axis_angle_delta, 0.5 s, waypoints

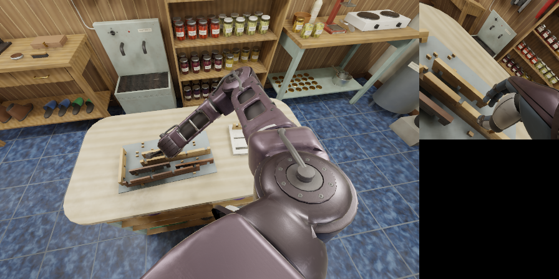R 468 -196 88, 0 0 -100, 85 -52 0, 23, tips 13 22 105, 20 57 106, 5 57 105, -8 34 56, -18 33 50. Base. Head -44 55. Camera 103 -53 679, 41 -40 -82, -70 -72 0

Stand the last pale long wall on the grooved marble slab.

position: -0.2 -0.2 -3.3; rotation: 0.18 -0.06 0.98 0.6; gripper: 2.3; thumb: 0.0 0.0 0.0; index: 0.0 0.0 0.0; middle: 0.0 0.1 0.0; ring: 0.0 0.0 -0.1; little: 0.0 0.0 0.0
base: 0.0 0.0 0.0
head: 0.1 0.0
